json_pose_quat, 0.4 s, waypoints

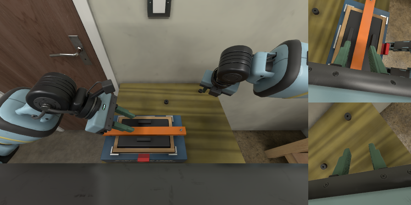R 503 -242 142, 36 -19 -91, -46 -89 0, 40. L 348 80 167, 3 -66 -75, -100 -5 1, 39. Base. Head 0 54. Camera 180 0 515, 58 0 -81, 0 -100 0
{"right": {"position": [0.503, -0.242, 0.142], "rotation": [0.049, 0.950, -0.232, 0.201], "gripper": 0.040}, "left": {"position": [0.348, 0.080, 0.167], "rotation": [0.246, 0.677, -0.645, 0.254], "gripper": 0.039}, "base": [0.000, 0.000, 0.000], "head": [0.001, 0.950]}

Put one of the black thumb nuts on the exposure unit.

{"right": {"position": [0.588, -0.265, 0.087], "rotation": [0.028, 0.915, -0.397, 0.063]}, "left": {"position": [0.418, 0.030, 0.163], "rotation": [0.134, 0.803, -0.548, 0.192]}}
